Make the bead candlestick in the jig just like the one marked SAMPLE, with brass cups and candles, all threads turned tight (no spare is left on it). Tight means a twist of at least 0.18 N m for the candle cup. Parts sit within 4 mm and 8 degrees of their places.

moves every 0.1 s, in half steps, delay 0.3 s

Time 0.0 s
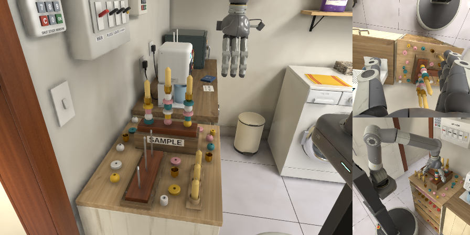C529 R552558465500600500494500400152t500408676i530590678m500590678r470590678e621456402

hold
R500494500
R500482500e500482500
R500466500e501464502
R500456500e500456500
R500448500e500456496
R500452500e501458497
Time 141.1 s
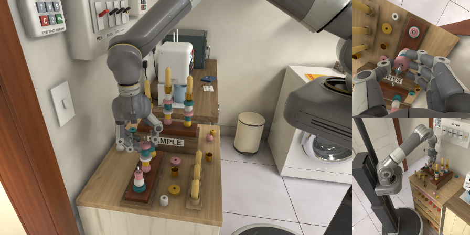C529 R470607399505600498402504480034t500445676i530496667m500503671r470496667e542480430

Rt500492499m500504502
Rm500505502
Rt500492499m500505502
Rt500492499m500503502
Rt500495500m500499501
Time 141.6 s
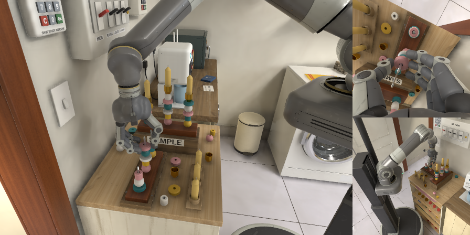C529 R470607399505600498402504480038t500443675i530496667m500504672r470496667e542480430

Rt500497500
Rm500498500
Rt500499501m500500501
Rm500500501
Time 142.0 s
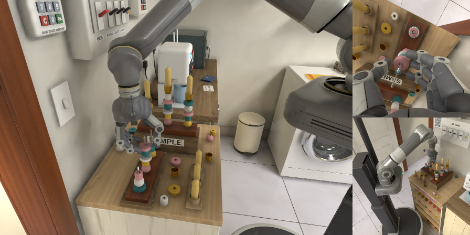C529 R470607399504600498402504480049t500435675i530496667m500507674r470496667e542480430

hold
Rt500498500m500501501
Rt500497500m500501501
Rt500510500i500528510m500521503r500528510
R500486500t500518500i500532511m500521503r500532511
R500468500i500528509
R503442501t500514500
R504426500500496500500t500512500r500504501
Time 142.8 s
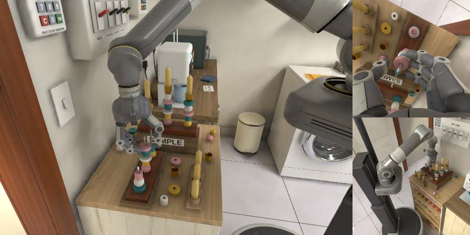C529 R470607399505600498402504480056t500436676i530507672m500515677r470507672e542480430

R512434489500480500500t500512500
R521458475501462502500t500512500e522474502
R531490465502442504500t500512500
R539518459502428504500t500512500
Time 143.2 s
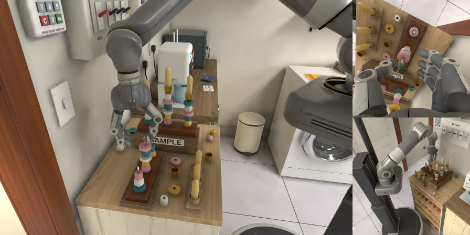C529 R472592398504600498404503473049t500455676i530527678m500527678r470527678e548471429

R542534455499422503500t500501500i500499500m500499500r500499500
R542542455498422501500t500502499i500497499m500497499r500497499
R541550458499422503500t500501500i500501500m500500499r500501500
R538558457499424503500t500504500i500499500m500499500r500499500
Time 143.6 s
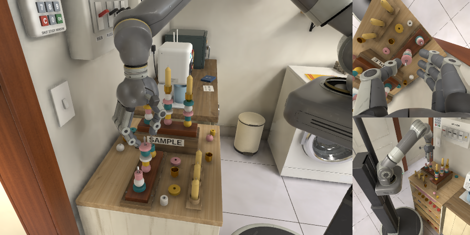C529 R479594389501600500430501429038t500467676i530527678m500527678r470527678e550469429

R536566458500426500500t500507499i500499500m500499500r500499500e472536503
R531572461500428500500t500508498i500497499m500497499r500497499
R526578468498434501500t500500501i500501500m500501500r500501500
R522578473498442501500t500499501
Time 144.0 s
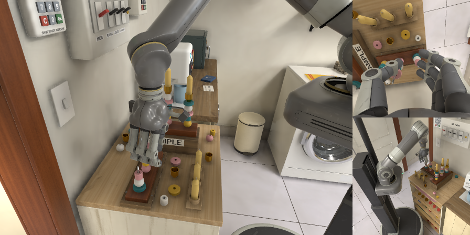C529 R487605381500600500476500403036t500468675i530527678m500526678r470527678e545475429

R515564481500462500500m500503501
R507546492500482500500
R502524499500492500500
R502510499
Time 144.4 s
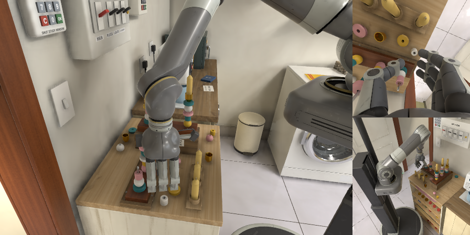C529 R493622374500600500523500403033t500470676i530526677m500526678r470526678e538485427

hold
R500502500
hold
hold
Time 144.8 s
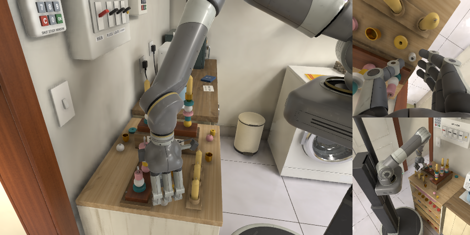C529 R493627373500600500529500404034t500470676i530527678m500527678r470527678e537488426

hold
R502506499
R502516499
R501528502
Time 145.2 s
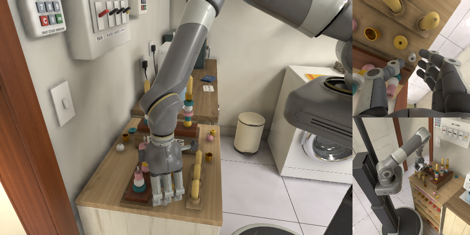C529 R493627373500600500529500404034t500470676i530527678m500527678r470527678e536488427

R501534502
R503530501
R502522499
R500512500
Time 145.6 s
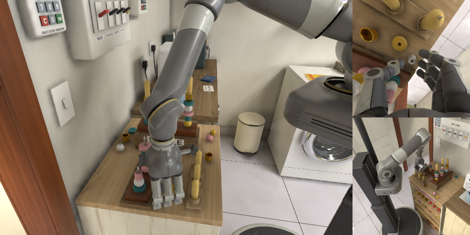C529 R493633373501600500529500404034t500470676i530527678m500527678r470527678e534491426

R500504500
hold
R500500500
hold
